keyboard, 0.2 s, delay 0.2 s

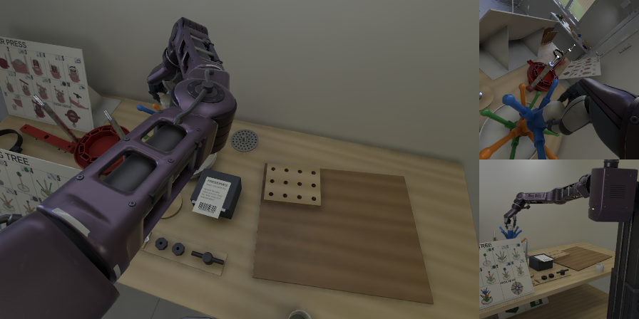R -216 479 526, 0 100 0, -97 0 23, 21, tips 14 16 105, 13 64 105, 6 37 62, -9 34 55, -18 33 50. Base. Camera 747, -4 83 56, 100 5 0

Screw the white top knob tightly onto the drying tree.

> d1 s1 e19 x18 thumb 0 3 -1 index 1 -1 -1 middle 0 0 -3 ring 0 0 -1 little 0 0 -1
